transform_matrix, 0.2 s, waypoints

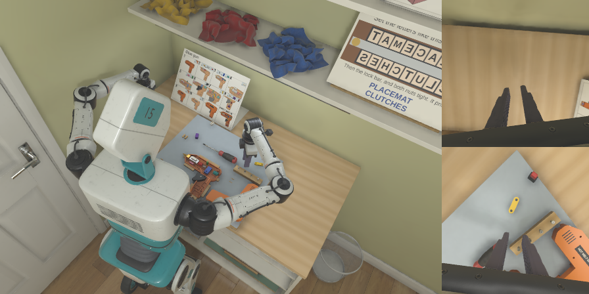R 516 -240 80, -1 1 -100, -86 -51 1, 30. L 591 344 88, 0 0 -100, 100 4 0, 25. Base. Camera -360 -444 1342, 57 22 -79, 41 -91 4
right matrix: 0.505 -0.863 -0.010 0.516 -0.863 -0.505 0.006 -0.240 -0.010 0.005 -1.000 0.080; gripper: 0.030
left matrix: -0.042 0.999 0.002 0.591 0.999 0.042 0.002 0.344 0.002 0.002 -1.000 0.088; gripper: 0.025
base: 0.000 0.000 0.000

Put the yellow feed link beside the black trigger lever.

right matrix: 0.247 -0.969 -0.005 0.562 -0.969 -0.247 0.002 -0.294 -0.003 0.004 -1.000 0.080
left matrix: -0.042 0.999 0.002 0.591 0.999 0.042 0.002 0.344 0.002 0.002 -1.000 0.089
